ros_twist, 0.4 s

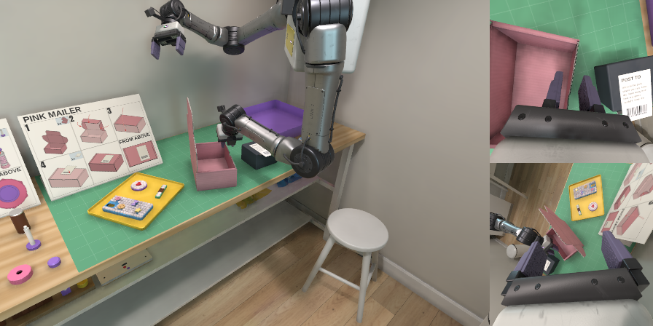R 515 -128 445, 1 70 -71, 94 -25 -23, 94. L 289 -66 119, 16 -54 -82, -96 -29 0, 30. Base. Camera 205 1009 664, 1 -86 -51, -100 -3 3

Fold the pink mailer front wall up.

right_twist: {linear: {x: 0.000, y: 0.000, z: 0.000}, angular: {x: 0.00, y: 0.00, z: 0.00}}
right_gripper: {position: 0.094}
left_twist: {linear: {x: 0.002, y: -0.018, z: -0.004}, angular: {x: 0.02, y: 0.00, z: -0.01}}
left_gripper: {position: 0.030}
cmd_vel: {linear: {x: 0.000, y: 0.000}, angular: {z: 0.000}}
